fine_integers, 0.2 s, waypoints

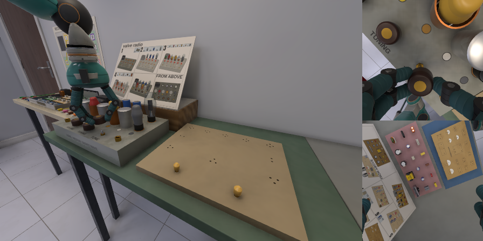R 297 -365 333, 0 1 -100, 0 100 1, 126, tips 0 -75 146, 12 74 147, -12 74 147. L 229 492 95, 1 0 -100, 93 -36 1, 21, tips 0 19 144, 12 -20 146, -12 -19 146. Base. Head 49 23. Camera 168 70 237, 61 69 -39, 75 -66 0
29676,-36492,33330,-21,-31413,-103,12610,0,-7490,14558,1151,7363,14674,-1151,7363,14674,22888,49172,9531,25816,17790,179,2112,0,1862,14366,1151,-1985,14600,-1151,-1936,14566,0,0,0,8494,3997

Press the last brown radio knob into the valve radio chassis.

29699,-36492,33355,-20,-31422,-103,12610,0,-7487,14560,1151,7360,14675,-1151,7360,14675,22802,49384,8731,25813,17791,203,700,0,-838,13066,1152,615,13500,-1152,454,13568,-34,19,2,8492,3996
